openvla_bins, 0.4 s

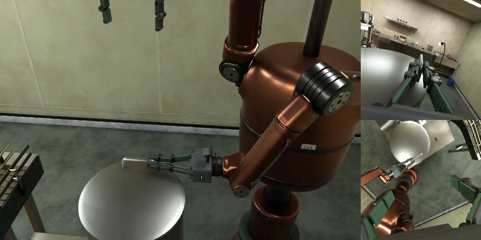R -122 -242 860, 0 82 57, -92 -22 32, 138. L -83 131 1041, -99 -6 9, 10 -63 77, 11. Camera 2063, 0 -82 -57

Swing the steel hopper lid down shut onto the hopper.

128 128 128 128 128 128 255 128 135 136 119 128 128 0
